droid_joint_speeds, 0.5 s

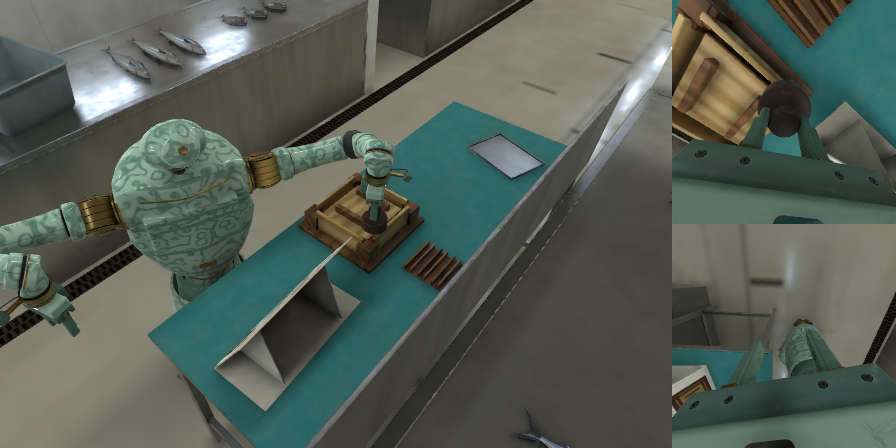R joints 153 80 -114 123 -120 132 -135, 401 -373 189, 0 0 -100, -77 -64 0, 60. L joints 132 93 -86 110 -155 164 -2, 376 504 201, 1 0 -100, 81 -59 1, 39. Torso joints 186. Base. Camera 1236 -25 1162, -64 30 -71, 42 91 0

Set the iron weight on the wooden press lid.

[0.01, 0.00, 0.00, 0.01, 0.00, 0.01, 0.00, 0.46, -0.61, 0.55, 0.63, 0.28, 0.33, -0.17, -0.07, 0.74, -0.001, 0.000, 0.000, 0.000]
